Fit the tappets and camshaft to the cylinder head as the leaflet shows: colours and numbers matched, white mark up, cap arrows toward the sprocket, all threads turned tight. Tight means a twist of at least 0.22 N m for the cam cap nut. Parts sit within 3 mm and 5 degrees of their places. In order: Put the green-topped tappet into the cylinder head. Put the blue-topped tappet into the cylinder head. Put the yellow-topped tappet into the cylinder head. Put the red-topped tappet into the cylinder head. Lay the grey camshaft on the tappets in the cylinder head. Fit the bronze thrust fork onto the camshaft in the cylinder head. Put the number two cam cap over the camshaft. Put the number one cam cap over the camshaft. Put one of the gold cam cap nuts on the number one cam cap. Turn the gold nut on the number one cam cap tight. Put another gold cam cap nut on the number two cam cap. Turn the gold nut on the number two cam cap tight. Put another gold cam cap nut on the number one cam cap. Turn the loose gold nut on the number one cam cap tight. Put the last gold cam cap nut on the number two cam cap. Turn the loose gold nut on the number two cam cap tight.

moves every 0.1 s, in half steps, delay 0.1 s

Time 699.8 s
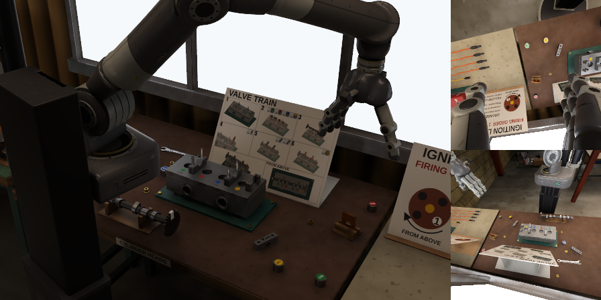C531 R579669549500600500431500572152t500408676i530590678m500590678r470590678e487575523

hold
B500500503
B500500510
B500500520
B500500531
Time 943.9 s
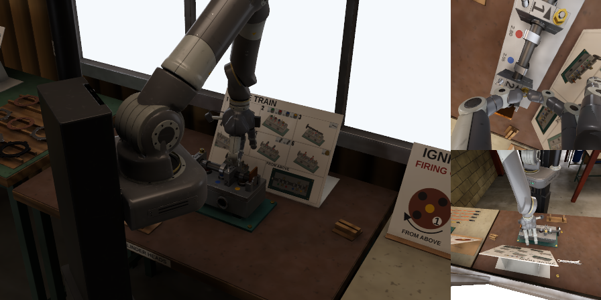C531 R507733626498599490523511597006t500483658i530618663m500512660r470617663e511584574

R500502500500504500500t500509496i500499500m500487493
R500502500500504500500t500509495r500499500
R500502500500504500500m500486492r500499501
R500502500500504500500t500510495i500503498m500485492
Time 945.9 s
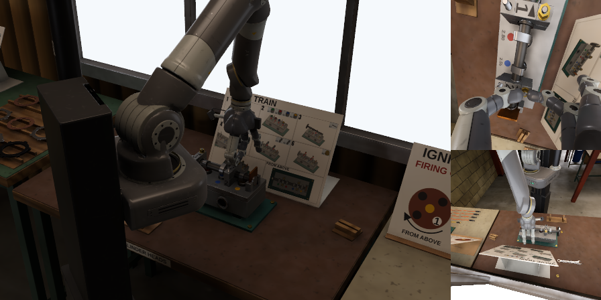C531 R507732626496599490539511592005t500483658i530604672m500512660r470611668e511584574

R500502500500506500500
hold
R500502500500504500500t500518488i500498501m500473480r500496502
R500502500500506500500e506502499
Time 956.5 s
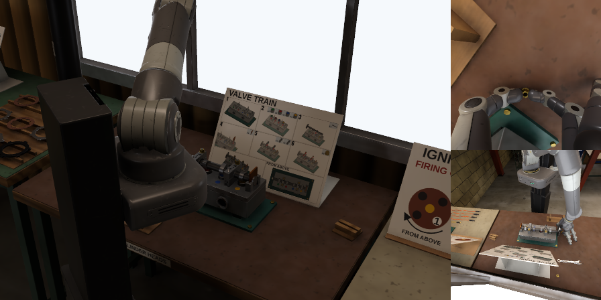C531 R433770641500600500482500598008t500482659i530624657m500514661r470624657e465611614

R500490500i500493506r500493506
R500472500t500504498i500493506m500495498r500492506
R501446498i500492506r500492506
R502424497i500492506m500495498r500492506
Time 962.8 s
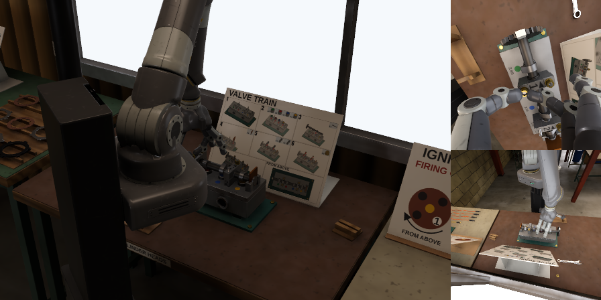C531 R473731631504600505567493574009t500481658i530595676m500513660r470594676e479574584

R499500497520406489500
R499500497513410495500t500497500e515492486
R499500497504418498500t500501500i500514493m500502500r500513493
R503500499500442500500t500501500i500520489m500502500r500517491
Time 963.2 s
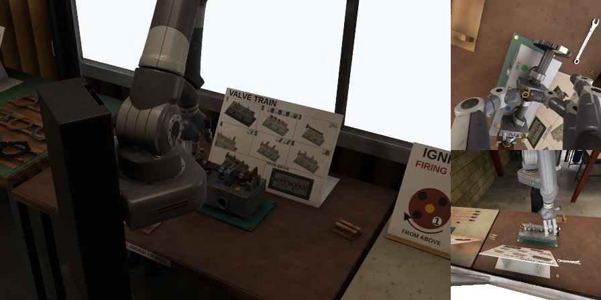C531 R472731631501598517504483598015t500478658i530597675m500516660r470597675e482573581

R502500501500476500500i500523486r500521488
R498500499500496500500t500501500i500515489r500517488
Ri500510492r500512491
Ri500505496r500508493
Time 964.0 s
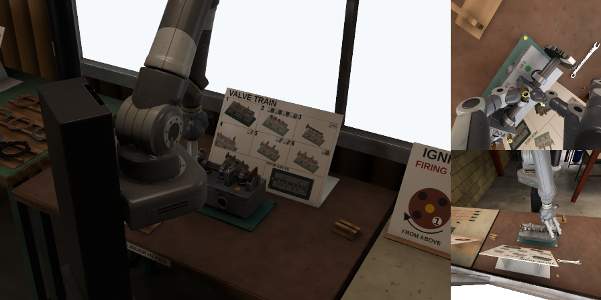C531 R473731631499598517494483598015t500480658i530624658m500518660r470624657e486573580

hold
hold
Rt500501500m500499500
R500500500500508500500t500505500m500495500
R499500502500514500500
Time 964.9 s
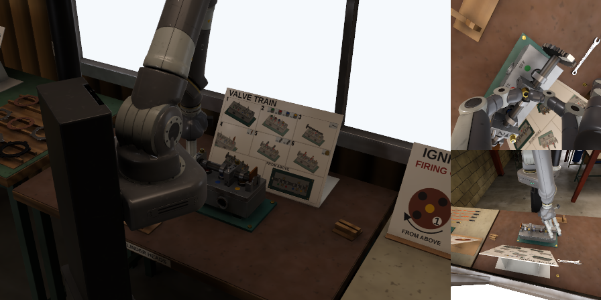C531 R473731631500598517499483598008t500481659i530624657m500513661r470624657e485573580

R500500500500508500500t500507496i500493506m500494495r500493506
R500500500500516500500i500493506r500493506
R500500500500544500500t500508496i500492506m500493496r500492506
R500500500500570500500i500492506r500492506
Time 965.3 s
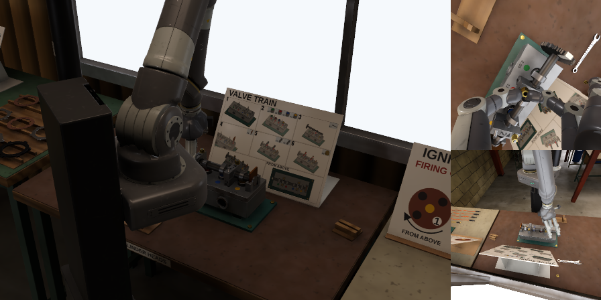C531 R473731631502599517516483597008t500482658i530617664m500513659r470617663e480573581

R499500502500586500500i500492506r500492506
R501500503501598498500t500507497i500492505r500492505
R501500503501604498500i500492505r500492505
R502500501500606500500i500493504r500493504
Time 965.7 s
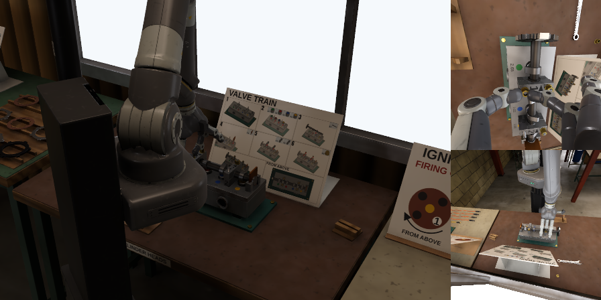C531 R473731631513599511576483562008t500482659i530607671m500513660r470607670e464572585

R502500501500606500500i500493504r500492504e473512515
R503500502498604499500
R503500502498604499500i500495502r500494503
R502500501500606500500t500507496i500496502r500494502
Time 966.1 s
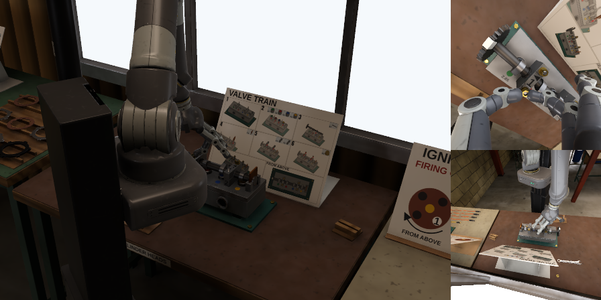C531 R473731631517599499599483498007t500482659i530600674m500513660r470600674e459575588

R503500499501582498500
R503500499500538500500i500496501r500497501
R503500499500508500500
Rm500492496
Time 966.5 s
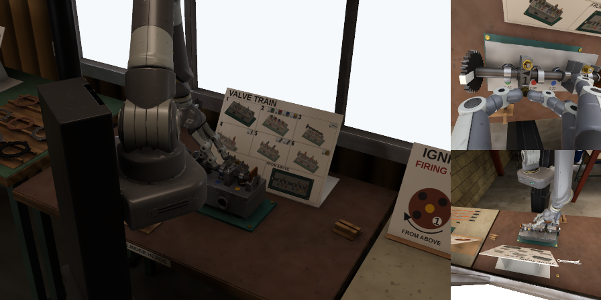C531 R473731631515599492586483453006t500483658i530595676m500512660r470594676e458576590

hold
R503500499500500500500t500503498m500496498
R503500499500502500500t500499500m500499500
R503502499500478500500t500498500m500502500
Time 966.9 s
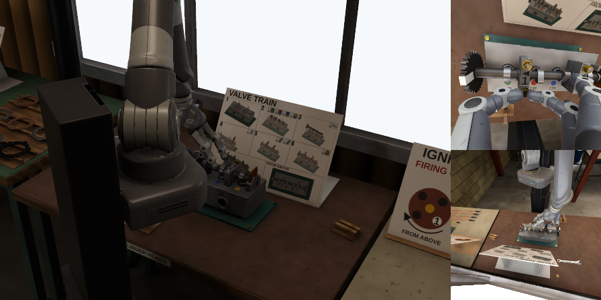C531 R473731631515599492587483454006t500482658i530594676m500512660r470594676e458576590

R500502500500432500500t500497500m500503500
R498500499500398500500t500496500m500505500
R499500497500388500500i500502499m500504500r500502499
R499500497500388500500e528488483
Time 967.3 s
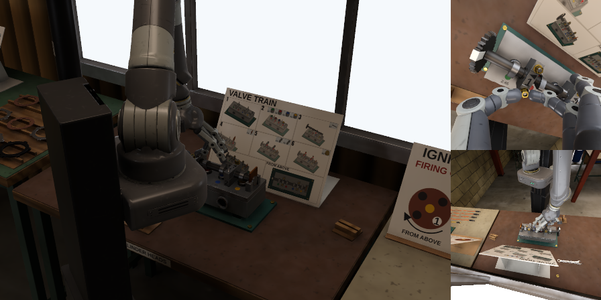C531 R473732631517599505595483527014t500479658i530595676m500517660r470595676e460574587

R501500498500388500500t500501500i500513493m500502500r500514492
R500500500500390500500t500501500i500522488r500520489
R501500498500390500500i500521487r500518489
R501500498500396500500i500513491r500513492
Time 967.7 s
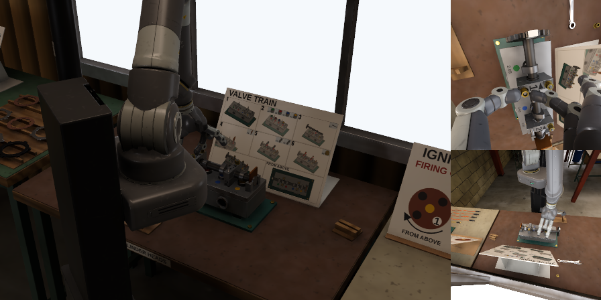C531 R473732631508598515542483589015t500479658i530616664m500518660r470614665e469572584

R503500499501410503500i500509493r500511492
R500500500501420503500i500507495r500508493
R500500500500446500500i500505496
R500500500500478500500r500502498
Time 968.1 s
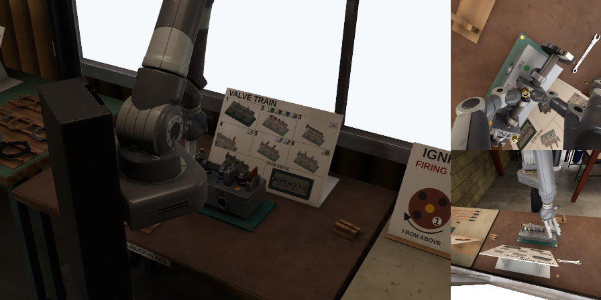C531 R473731631499598518493482598015t500479658i530624658m500518660r470620661e484573580

Rr500503497
Rr500503497
Rt500502500m500499500r500504496
R503500499500504500500t500505500m500495500
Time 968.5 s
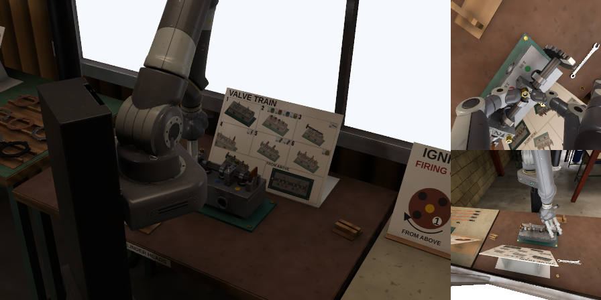C531 R473732631499598518493482598015t500480658i530624657m500518660r470619662e485573580

R502500501500508500500t500505500
Rt500499500m500495500
R501500503500498500500t500499499m500495500
R501500503500498500500t500500499m500499500
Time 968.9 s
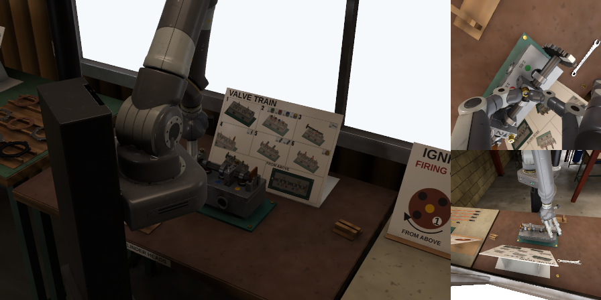C531 R473732631499598517495483598009t500481658i530624657m500512660r470619662e485573580

R500500500500502500500t500504498i500498502m500498498r500504496
R501500498500508500500t500505498i500493506m500498498r500501499
R500500500500512500500t500505498m500497498r500499500
R500500500500534500500i500493506m500496498r500499501
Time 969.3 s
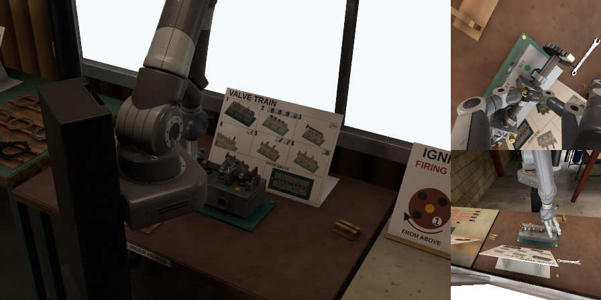C531 R473732631500598517500483598008t500481658i530619662m500512659r470617664e483573580

R500500500500562500500t500505498i500493505m500495498r500498501e447494514
R500500500500580500500i500493505m500494497r500498501
R502500501500594500500t500506497m500493497r500497502
R502500501500604500500i500492505m500492497r500492505
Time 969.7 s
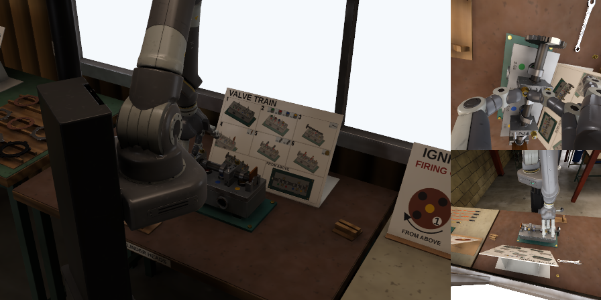C531 R473732631509599514555483582008t500481658i530612667m500512659r470613666e470572584

R502500501500606500500i500492505m500492496r500492505
R502500501500606500500t500507496i500492505r500492505
R502502501498606499500i500493504r500492505
R503502502498606499500r500492504
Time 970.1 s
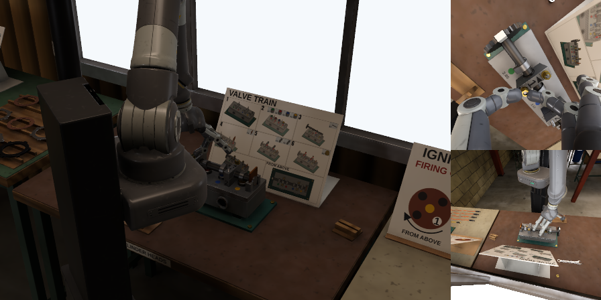C531 R473732631517599501598483506008t500481659i530602673m500512660r470603673e461574587

R503500502501606498500
R503500502501596498500i500497501m500493496
R504500501500556500500i500497501r500496502
R504500501
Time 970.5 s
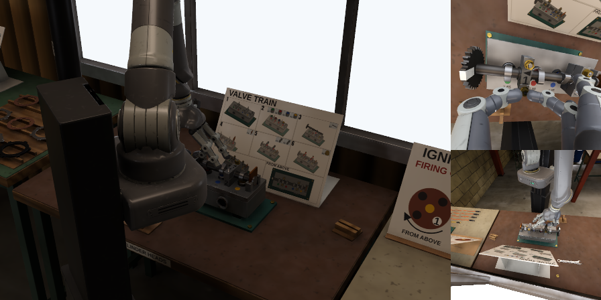C531 R473731631515599492587483453008t500481659i530598675m500512660r470598675e458576590

Ri500496501
hold
R500500500500500500500
hold
Rt500506497m500492496
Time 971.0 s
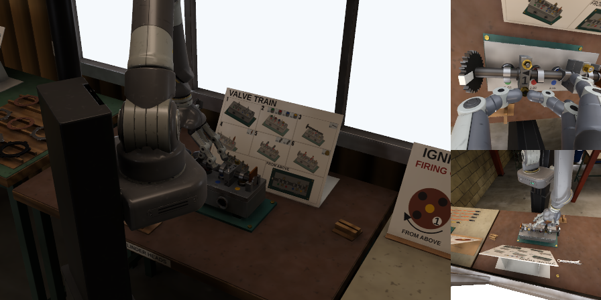C531 R473731631515599492586483452006t500483658i530594676m500512660r470595676e458576590

hold
Rt500505498m500493497
R503500499500500500500t500502499m500497499
R504502501500498500500t500499500m500501500
R504502501500460500500t500498500m500502500
R503502499500414500500t500496500m500504500
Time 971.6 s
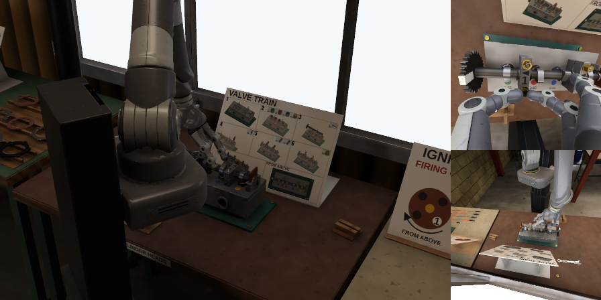C531 R473732631515599493588483456007t500482658i530594676m500512660r470595676e458576589

R499500497500392500500m500504500
R499500497500388500500i500504498m500504500r500504498
R501500498500388500500i500506498r500505497
R500500500500388500500t500501500i500517491r500517491
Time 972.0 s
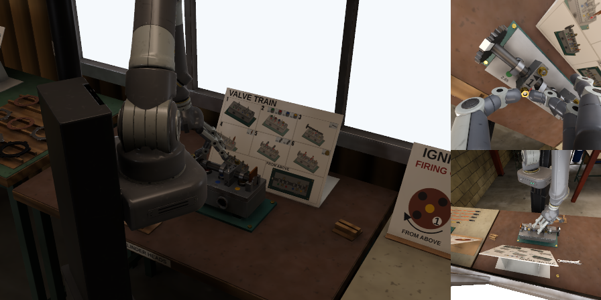C531 R473732631515599507588483544015t500479658i530597675m500517660r470598675e462573586

R500500500500390500500t500501500i500520489r500519489
R501500498502392501500i500519488r500516489
R501500498502402501500i500513490r500512490
R501500498500414500500i500507494e588506480
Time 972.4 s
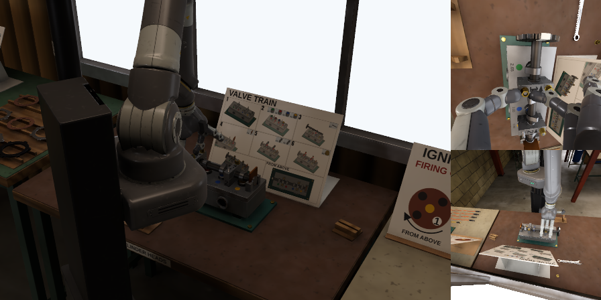C531 R473732631506598516536483592015t500480658i530618663m500518660r470615665e473572583

R501500498499428502500i500505496r500507494
R502500501501458503500r500504497
R502500501i500504496
R497500501500500500500
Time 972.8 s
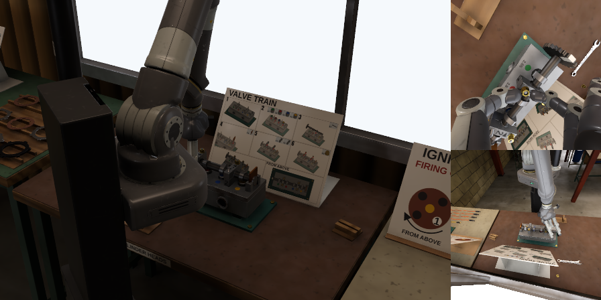C531 R473732631498598518493482598015t500480658i530624658m500518660r470625657e486574580

hold
hold
R503500499500512500500t500505500m500495500
R500500500500518500500
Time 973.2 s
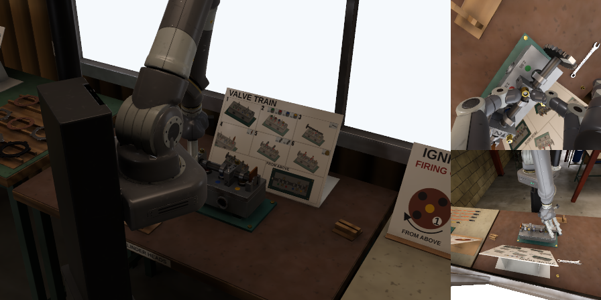C531 R473732631499598518495482598014t500480658i530624657m500517660r470625657e485573580

Rm500495500
R500500500500500500500t500499500m500495500
Rt500500499m500499499
R502500501500504500500t500502498i500497503m500496497r500498501
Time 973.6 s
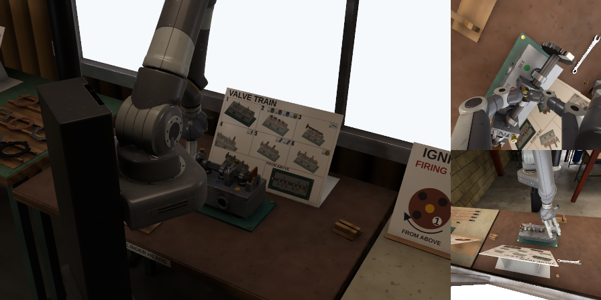C531 R473732631500598518501482598007t500482658i530625657m500513660r470625657e484573580

R500502500500510500500t500503498i500494505r500496504
R500500500500516500500t500504499i500493506m500496499r500495504
R500500500500544500500i500492506m500496498r500492506
R500500500500572500500t500504498i500492506m500495498r500492506
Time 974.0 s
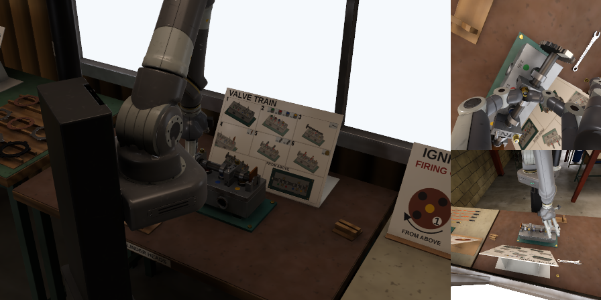C531 R473732631502598517512483598006t500483658i530619662m500512659r470620661e478572582

R500500500498590499500t500505497i500492506m500493497r500492506
R502500501500598500500i500492505r500492505
R502500501500602500500t500506497i500492505m500492496r500492505
R502500501500604500500i500492505r500492505
